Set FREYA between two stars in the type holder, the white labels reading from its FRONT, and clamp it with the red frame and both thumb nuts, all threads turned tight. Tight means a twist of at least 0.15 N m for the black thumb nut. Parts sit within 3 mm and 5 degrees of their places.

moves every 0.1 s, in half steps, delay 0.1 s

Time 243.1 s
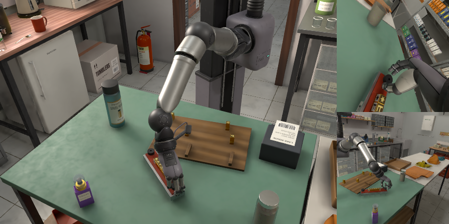C537 R499676395499600500537500407032t512518604i520562606m505562605r491534555e520594471

R497504506500428500500
R497502506500462500500
hold
hold
hold
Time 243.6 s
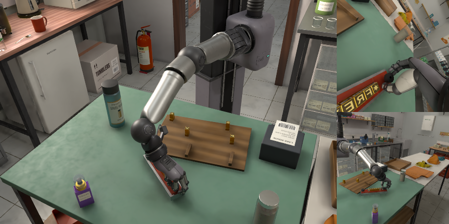C537 R498677396499600500578501438032t513517604i520562606m505562605r491534555e515610468

hold
R501498502500502500500t500505500i500494500m500495500
R501496502500504500500
Ri500494500m500495500
R504498502500508500500t500504500i500494500m500495500
R505498501500524500500t500504500i500494500m500495500
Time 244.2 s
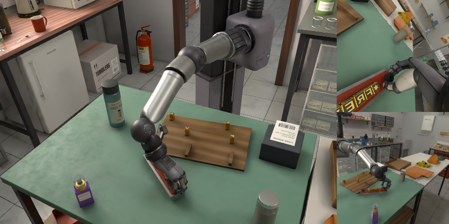C537 R498677396499600500577501436023t513521604i520556606m505557605r491534555e515610468

R504498500500548500500t500499500i500493500m500495500
R504498500500584500500i499499500m500495500e527412514
R501498502500614500500m500495500
R499498505500636500500i499502499m500494499
R499498505501642502500t501507499i500495499m500499499
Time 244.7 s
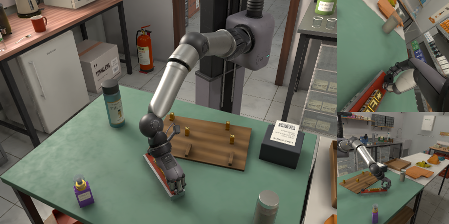C537 R498677395500600500546500411020t512518605i520551606m505550606r491534555e518597471

R499498505501640502500t502511498i500493498m500497497r500500498
R499498505501634502500t501511498i499492499m500495497
R500498504499626503500t501509498i498492498m500493497r500500498
R502498503498618501500r500500498
R505500501498614501500r500500498
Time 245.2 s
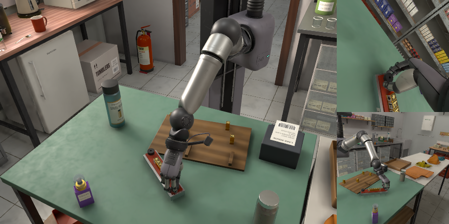C537 R497676396500600501450501413018t513522604i521552606m505552606r491534553e545589464

R505500501500616500500r500500498
R505500501501618502500
R505500501501626502500m500495498r500500498
R505500501501634502500
R504500502501626502500
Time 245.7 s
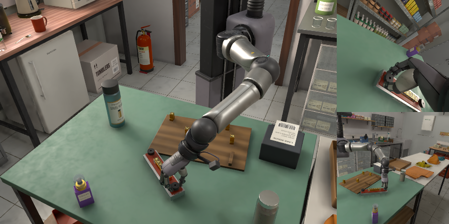C537 R497677396501600501402501480018t511521604i520551606m505551606r491534550e571619455

R504500502501606502500r500501498
R505500504500572500500
hold
R504500502499514498500
Rt503508498r500501499
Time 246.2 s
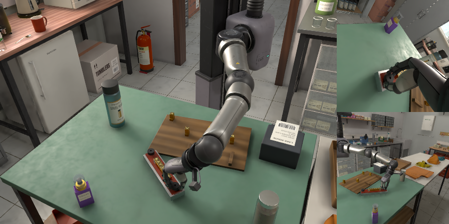C537 R497677396500600501412500547018t511521604i520551606m506552606r491535548e552627454

hold
hold
R504500500499498498500t501506499i499495498m500496498
R504498500499496498500t500501500i500499500m500499500
R504498500499494498500t500499500i500501500m500501500
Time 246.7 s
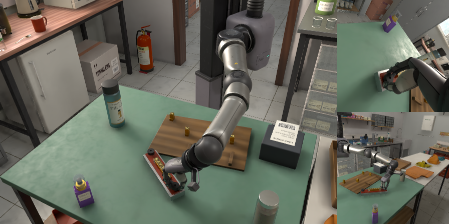C537 R497677396500600501413499549018t512521604i520551606m506551606r491536547e551627454

R504498500499490498500t500498500i500502500m500503500
R502498499499474498500t500496500i499503500m500504500e540500498
R502496499499452498500t500495500i499506500m500507500r500499501
R502492499499418498500i499510499m500509499r500499504
R501490502499392498500t501500500i500507499m500506499r500499504e598458510
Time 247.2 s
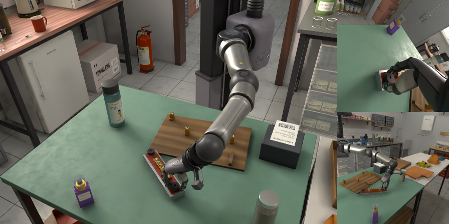C537 R498677396500600501407500537027t512517604i520556606m506557606r491536547e558627453

R500490504500376500500i501503499m500502500r500499505e579432517
R500494507499376503500r500499504
R499496505500380504500i500499500r500499504
R498498504500384504500
R498498504499386503500
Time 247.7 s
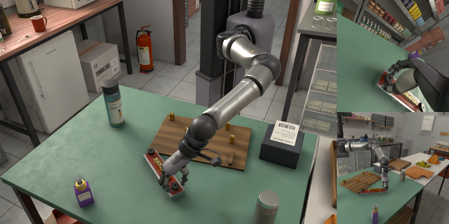C537 R498676395502600500410502456032t513517604i520562605m506562606r491534554e570611456

R500498504499382503500
R504498502498378501500
R504498500498370501500e315472563
R505496497498362501500
R503498498498356501500
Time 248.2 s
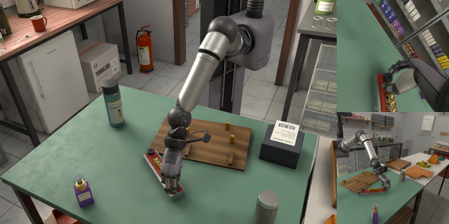C537 R498676396500600501475501403032t513517604i520562605m506562606r491533555e535587468

R504500500498354501500
R500504504498370501500
R499506505500392500500
R497506506500428500500
R497502506500462500500
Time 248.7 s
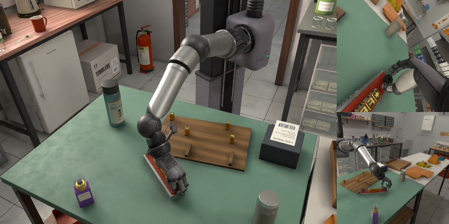C537 R499676395499600500567500425032t513517604i520562605m506562606r491533555e517604469

hold
hold
hold
hold
hold
hold
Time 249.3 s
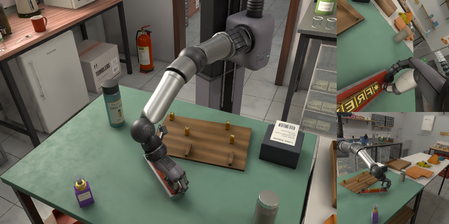C537 R498677396500600500578500438032t513517604i520562605m506562606r491533555e515611468

R504496502
hold
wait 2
R502498503500502500500t500505500i500495500m500494500
R502498503500504500500
Ri500494500m500494500
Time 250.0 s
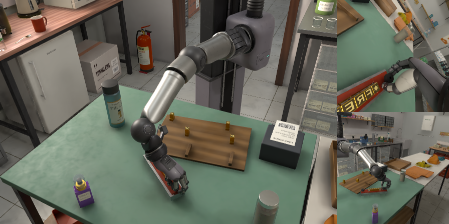C537 R498677396500600500578500437028t513519604i520559606m506559606r491533555e515610468

R503498501500508500500t499504500i500494500m500494500
R504498500500524500500t499504500i500494500m500494500
R504498500500546500500t500499500i500494500m500496500
R503498501500582500500t500501500i500498500m500498499e530414512
R501498502501614502500t501507498i500499499m499497498
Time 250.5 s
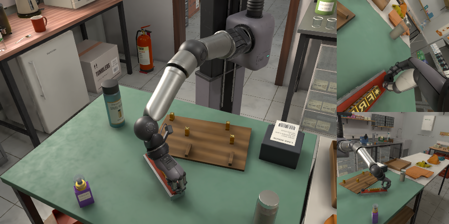C537 R498677395500600500566500425020t512520605i520551606m506552606r491533555e516605469

R498498504501636502500t502513497i499497498m499496498r500500498
R499498505501644502500
R499498505500640500500r500500497
R499496505501634502500t501509498i500495499m500494498
R500498504501626502500r500500498
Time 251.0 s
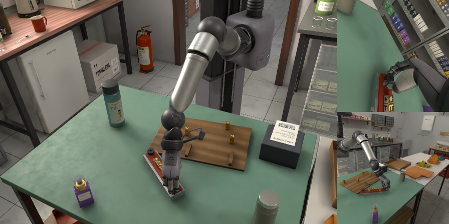C537 R498677396500600501476501403018t513523604i520553605m505553606r491534553e531588469

R501498502499618503500t499507498i499493498r500500498
R504500502498614501500
R504498502498614501500t498508498r500500498e628674465
R504500502500618500500
R505500504501626502500i499495499r500501498
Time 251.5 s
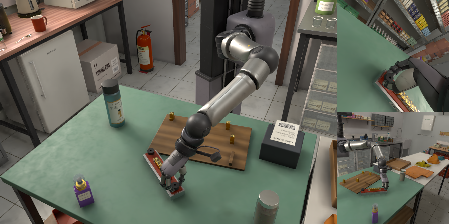C537 R497677396501600501411501455018t514522604i520552605m505553606r491534550e569608456

R505500504500636500500
R503498505501626502500
R503498505501606502500
R503498505501570502500i499494498r500501499
R503498505500538500500
